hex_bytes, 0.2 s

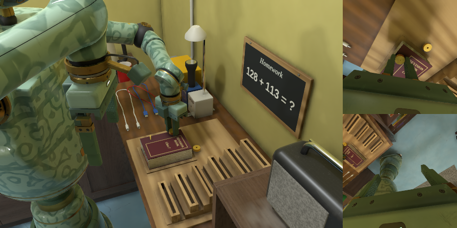R -136 341 440, 0 100 0, -9 0 -100, 110. L -30 664 873, 0 100 0, 67 0 -74, 25. Base. Camera 738, -3 56 83, 100 5 0

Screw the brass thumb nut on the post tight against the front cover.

8008008008008008000007FA806801805805D9FD8D800800800
